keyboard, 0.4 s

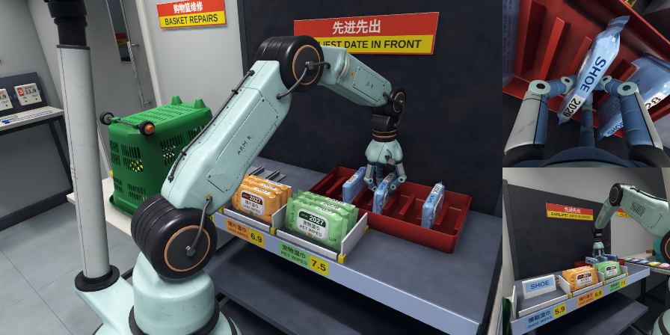R 337 482 823, 4 100 -3, -78 5 63, 17, tips 0 -21 146, 12 8 144, -11 9 144. Base. Camera 556, -3 43 90, 100 8 0

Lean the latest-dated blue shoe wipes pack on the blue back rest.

> r78 z3 thumb 0 -1 1 index 2 2 1 middle -3 1 1
